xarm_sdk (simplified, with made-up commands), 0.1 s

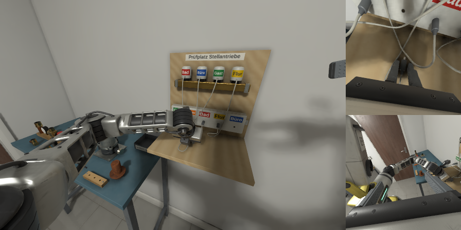R 310 -64 343, -28 93 -25, 96 25 -13, 110. L 529 220 16, 61 12 -79, 19 -98 0, 23. Base. Camera 118 50 341, 77 49 -41, 54 -84 0
right.set_servo_cartesian([309.7, -64.5, 342.7, -151.8, -73.5, 77.7])
right.set_gripper_position(850)
left.set_servo_cartesian([529.0, 219.5, 15.6, 179.9, -38.1, 11.1])
left.set_gripper_position(180)
base.move(0.0, 0.0, 0.0)

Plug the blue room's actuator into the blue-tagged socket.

right.set_servo_cartesian([309.9, -64.5, 342.6, -151.7, -73.5, 77.6])
left.set_servo_cartesian([528.9, 219.5, 14.9, 179.9, -38.1, 11.1])
left.set_gripper_position(3)
base.move(0.3, 0.0, 0.0)
